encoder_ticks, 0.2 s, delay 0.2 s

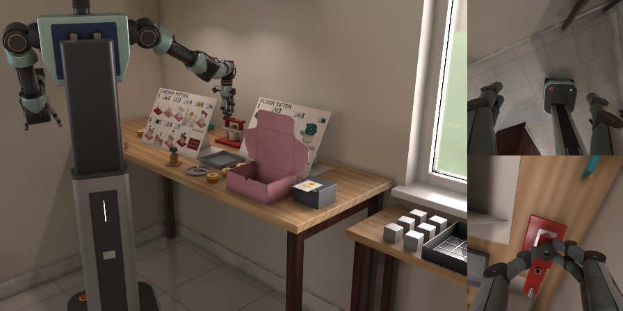R joints 16 55 54 53 -85 14, 412 -674 150, -1 1 -100, 73 -68 -1, 18, tips 0 -18 145, 12 18 146, -12 17 146. L joints 13 -5 101 -5 -114 89, 472 211 159, 0 0 -100, 0 -100 0, 126, tips 0 75 145, 12 -74 147, -12 -74 147. Torso joints 901. Base. Camera -2021 75 796, 90 -29 -32, -31 -95 -1
2234,2678,2661,2646,1081,2208,18,0,-18,145,12,18,146,-12,17,146,2191,1991,3198,1987,755,3060,126,0,75,145,12,-74,147,-12,-74,147,901,0,0,2048

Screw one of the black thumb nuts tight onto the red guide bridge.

2232,2675,2665,2642,1084,2818,3,0,-6,140,12,7,142,-12,10,144,2192,1990,3197,1986,755,3060,126,0,75,145,12,-74,147,-12,-74,147,900,0,0,2048
